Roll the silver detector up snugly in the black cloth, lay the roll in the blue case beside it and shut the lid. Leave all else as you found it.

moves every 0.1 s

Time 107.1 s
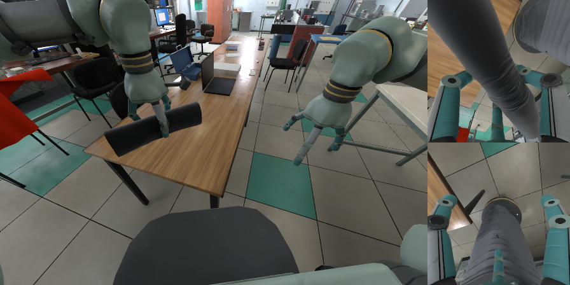C545 R568575324500600500537500407142t500418646i571541647m429541647e627533290 L461563329500600500561500421054t500538648i526480647m473480647e400512295 E494545

B501510496
B501511496
B501511496
B500510495
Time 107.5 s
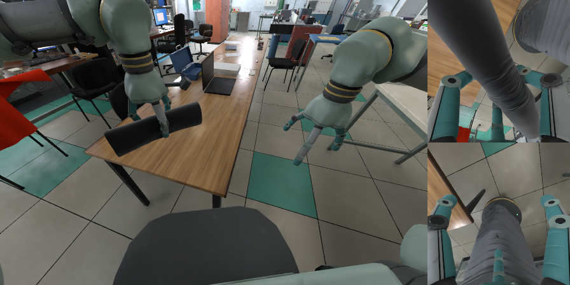C545 R568575324500600500537500407142t500418646i571541647m429541647e627533289 L461563329500600500561500421054t500538648i526480647m473480647e400512295 E494545

B501510495
B501510496
B501510496
B500510496
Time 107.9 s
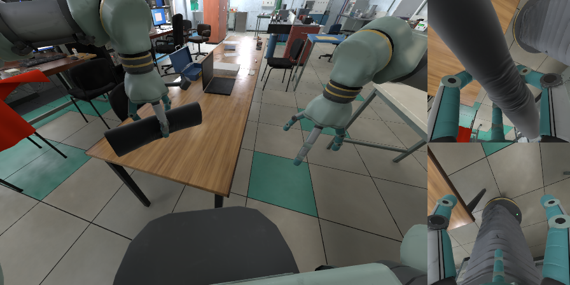C545 R569575324500600500537500407142t500418646i571541647m429541647e627533289 L461563329500600500561500421054t500538648i526480647m473480647e400512295 E494545

B500509496
B501507497
B501505498
B500504499
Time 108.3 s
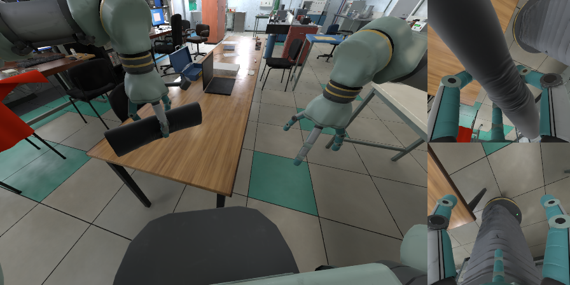C545 R569575324500600500537500407142t500418646i571541647m429541647e628533290 L461563329500600500561500421054t500538648i526480647m473480647e401512295 E494545

hold
hold
B501501499
B501503498
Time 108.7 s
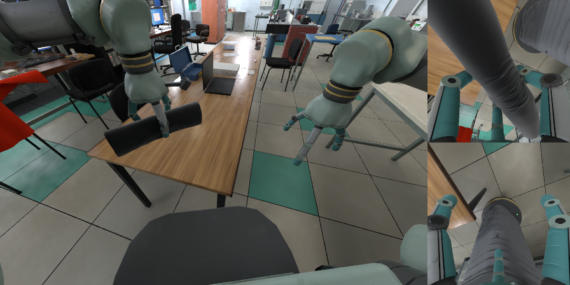C545 R569575324500600500537500407142t500418646i571541647m429541647e627533289 L461563329500600500561500421054t500538648i526480647m473480647e400512295 E494545

B500505498
B500506498
B501507497
B501508496
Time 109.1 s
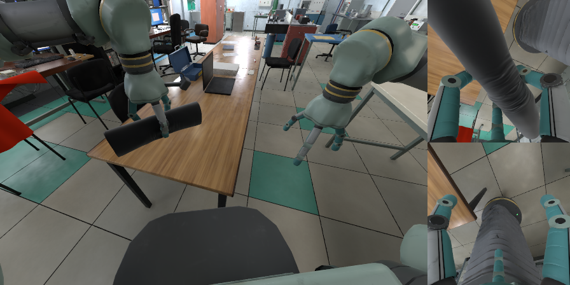C545 R568575324500600500537500407142t500418646i571541647m429541647e627533290 L461563329500600500561500421054t500538648i526480647m473480647e400512295 E494545

B500509496
B500510496
B501511496
B501511495
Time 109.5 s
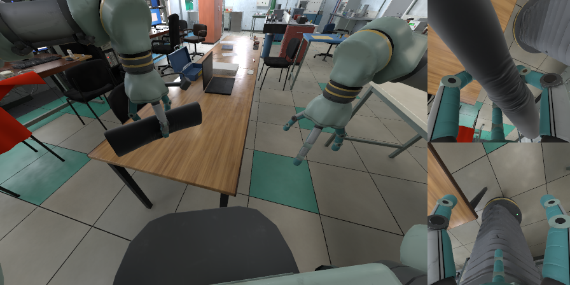C545 R568575324500600500537500407142t500418646i571541647m429541647e627533290 L461563329500600500561500421054t500538648i526480647m473480647e400512295 E494545

B501511495
B501511496
B501510496
B501509496
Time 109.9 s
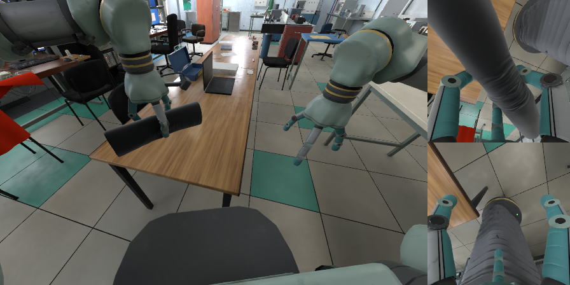C545 R569575324500600500537500407142t500418646i571541647m429541647e628533289 L461563329500600500561500421054t500538648i526480647m473480647e400512295 E494545

B501508496
B501507497
B500506498
B500504499
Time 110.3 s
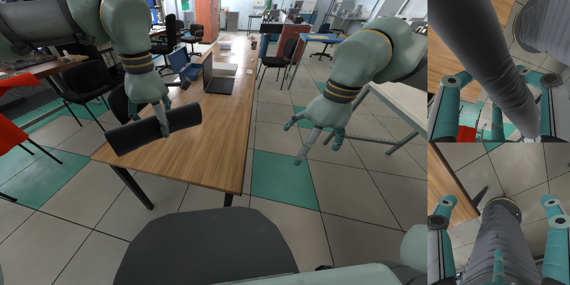C545 R569575324500600500537500407142t500418646i571541647m429541647e628533289 L461563329500600500561500421054t500538648i526480647m473480647e400512295 E494545

hold
B500501499
hold
B500503499
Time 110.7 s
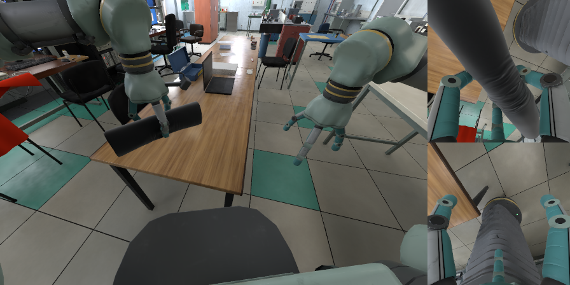C545 R569575324500600500537500407142t500418646i571541647m429541647e627533289 L461563329500600500561500421054t500538648i526480647m473480647e400512295 E494545

B501504498
B501506497
B501507497
B500509497
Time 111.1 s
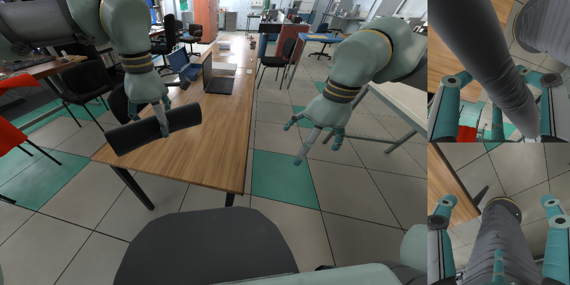C545 R568575324500600500537500407142t500418646i571541647m429541647e627533289 L461563329500600500561500421054t500538648i526480647m473480647e400512295 E494545

B500509496
B501510496
B501510496
B501511496
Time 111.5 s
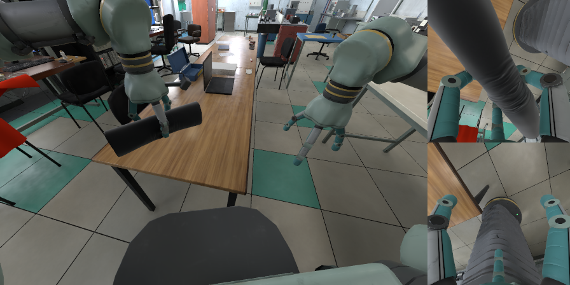C545 R568575324500600500537500407142t500418646i571541647m429541647e627533289 L461562329500600500561500421054t500538648i526480647m473480647e400512295 E494545

B501511495
B501511495
B501510496
B500509496
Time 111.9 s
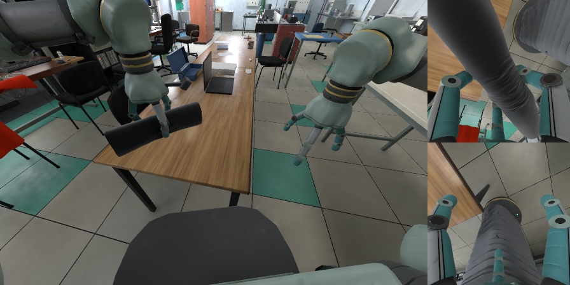C545 R569575324500600500537500407142t500418646i571541647m429541647e628533289 L461563329500600500561500421054t500538648i526480647m473480647e400512295 E494545

B500508496
B500507497
B501506498
B501505498
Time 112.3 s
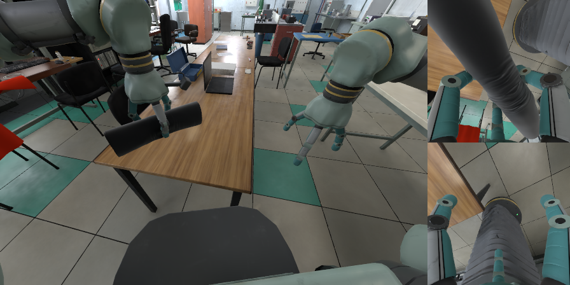C545 R569575324500600500537500407142t500418646i571541647m429541647e627533289 L461563329500600500561500421054t500538648i526480647m473480647e400512295 E494545

hold
hold
B500501500
B500502499
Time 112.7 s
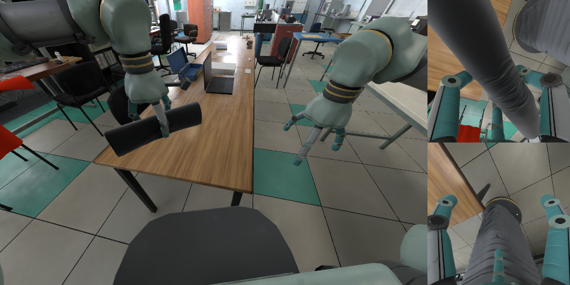C545 R569575324500600500537500407142t500418646i571541647m429541647e628533289 L461563329500600500561500421054t500538648i526480647m473480647e400512295 E494545

B500504498
B500506498
B500507497
B501508497
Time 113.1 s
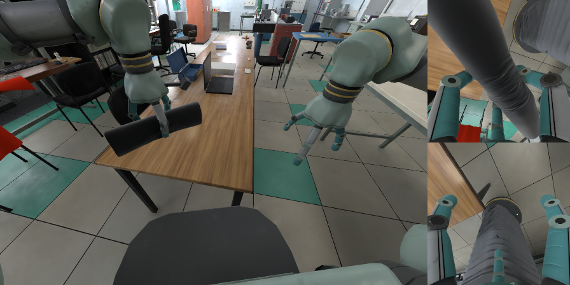C545 R568575324500600500537500407142t500418646i571541647m429541647e627533289 L461563329500600500561500421054t500538648i526480647m473480647e400512295 E494545

B501509496
B501510496
B501511495
B501511496
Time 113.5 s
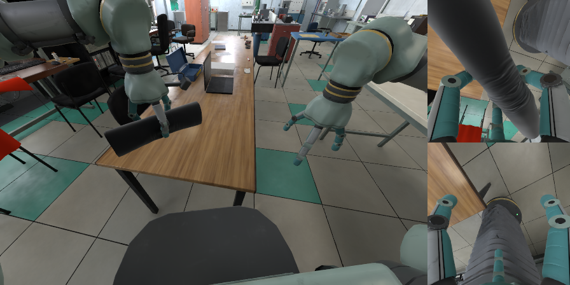C545 R568575324500600500537500407142t500418646i571541647m429541647e627533289 L461563329500600500561500421054t500538648i526480647m473480647e400512295 E494545

B501511495
B501510496
B501510496
B500510496
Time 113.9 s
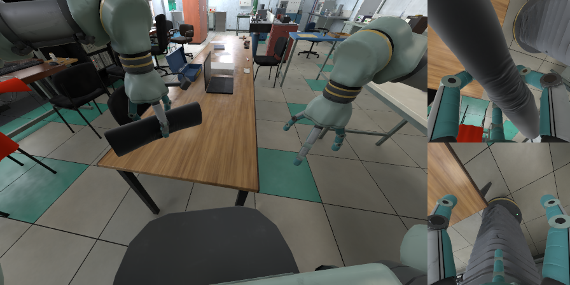C545 R569575324500600500537500407142t500418646i571541647m429541647e628533289 L461563329500600500561500421054t500538648i526480647m473480647e400512295 E494545

B500509496
B500507497
B501506498
B501504498
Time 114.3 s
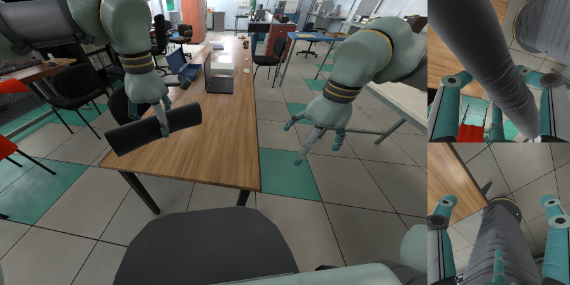C545 R569575324500600500537500407142t500418646i571541647m429541647e627533289 L461563329500600500561500421054t500538648i526480647m473480647e400512295 E494545

B501503498
hold
hold
B500502500
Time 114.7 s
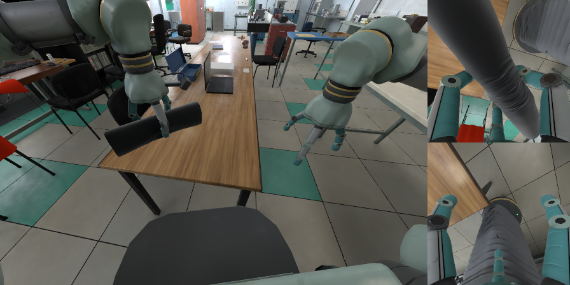C545 R569575324500600500537500407142t500418646i571541647m429541647e627533289 L461563329500600500561500421054t500538648i526480647m473480647e400512295 E494545

B500504499
B500506498
B500507497
B500508496
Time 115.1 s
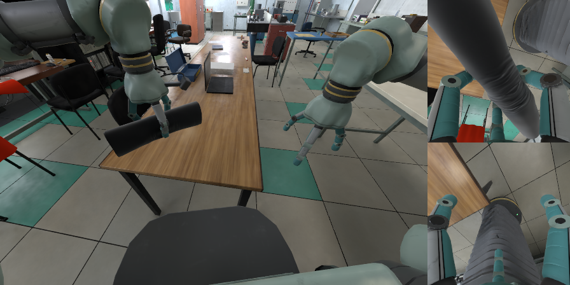C545 R568575324500600500537500407142t500418646i571541647m429541647e627533290 L461563329500600500561500421054t500538648i526480647m473480647e400512295 E494545

B501509496
B501510496
B501510496
B501511495
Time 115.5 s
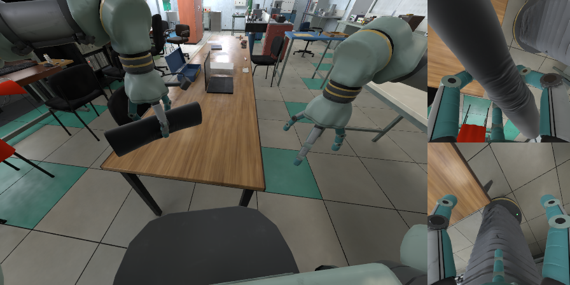C545 R569575324500600500537500407142t500418646i571541647m429541647e627533289 L461563329500600500561500421054t500538648i526480647m473480647e400512295 E494545

B501511495
B501511495
B501510496
B501509496
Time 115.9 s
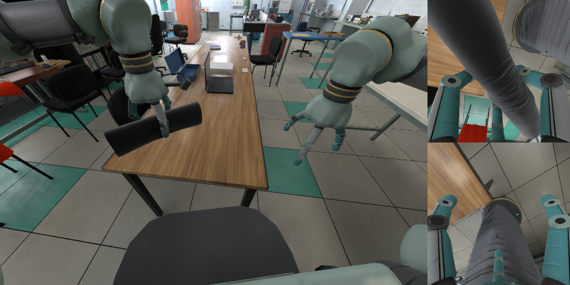C545 R569575324500600500537500407142t500418646i571541647m429541647e628533289 L461563329500600500561500421054t500538648i526480647m473480647e400512295 E494545

B500508497
B500507497
B500506498
B501505498
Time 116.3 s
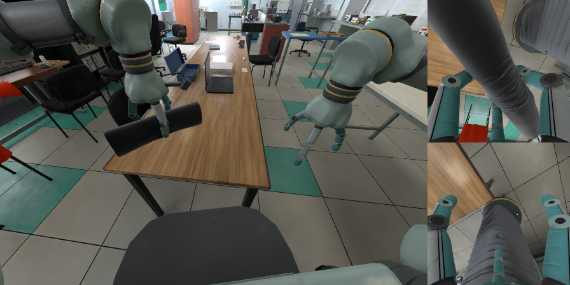C545 R569575324500600500537500407142t500418646i571541647m429541647e628533289 L461563329500600500561500421054t500538648i526480647m473480647e400512295 E494545

hold
B500502499
hold
B500502499
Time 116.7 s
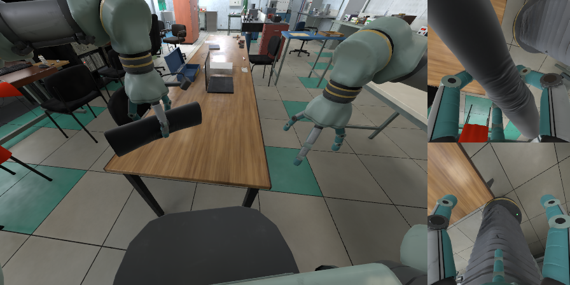C545 R569575324500600500537500407142t500418646i571541647m429541647e627533289 L461563329500600500561500421054t500538648i526480647m473480647e400512295 E494545

B500503498
B501506497
B501507497
B501508497
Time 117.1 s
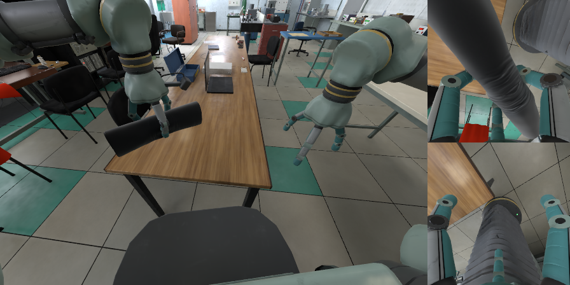C545 R568575324500600500537500407142t500418646i571541647m429541647e627533290 L461562329500600500561500421054t500538648i526480647m473480647e399512295 E494545

B500509497
B501510496
B501511496
B501511495
